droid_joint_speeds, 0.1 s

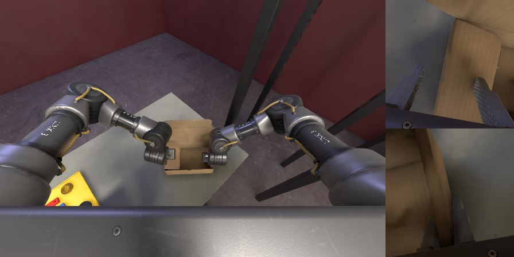R joints 68 10 -123 100 -55 -49 -4, 429 -97 21, 37 1 -93, 3 -100 0, 9. L joints 74 13 -120 115 -72 -49 17, 414 133 88, 38 1 -93, 4 -100 0, 66. Torso joints 881. Base. Head 0 56. Camera 119 0 765, 56 0 -83, 0 -100 0

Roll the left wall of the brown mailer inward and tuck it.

[0.00, 0.01, 0.00, 0.00, 0.02, 0.00, -0.02, 0.92, -0.07, -0.17, -0.02, -0.14, -0.08, -0.06, 0.11, 0.50, 0.000, 0.000, 0.000, 0.00, 0.00, 0.00]
